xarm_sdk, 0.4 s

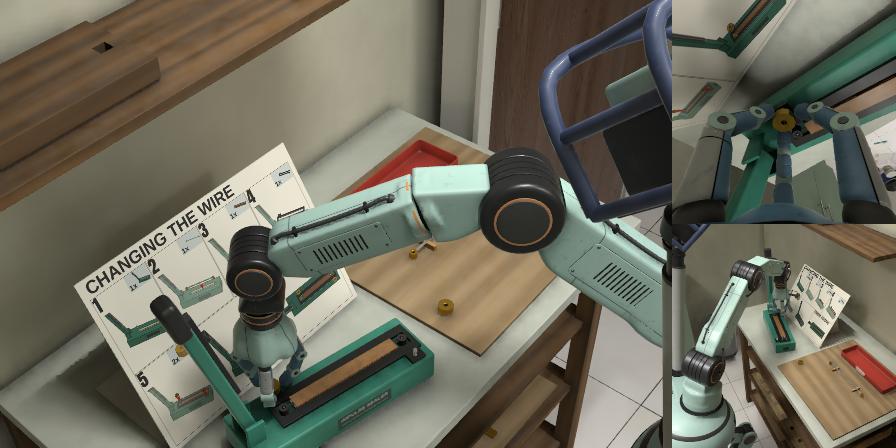R 464 370 87, 1 1 -100, -98 -21 -1, 28, tips 0 -22 147, 19 11 146, -19 11 147. Base. Camera -242 953 1214, 51 -54 -67, -75 -66 -4
arm.set_servo_cartesian([464.4, 370.3, 86.7, -179.5, 0.2, -77.8])
arm.set_gripper_position(166)
arm.move_thumb(0.0, -21.7, 146.5)
arm.move_index(19.0, 11.2, 146.3)
arm.move_middle(-18.9, 11.0, 146.7)
base.move(0.0, 0.0, 0.0)

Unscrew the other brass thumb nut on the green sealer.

arm.set_servo_cartesian([464.3, 370.2, 86.7, -180.3, 0.0, -128.5])
arm.set_gripper_position(193)
arm.move_thumb(0.0, -24.3, 146.5)
arm.move_index(20.6, 11.7, 146.3)
arm.move_middle(-21.2, 12.1, 146.6)
base.move(-0.1, 0.2, 0.0)
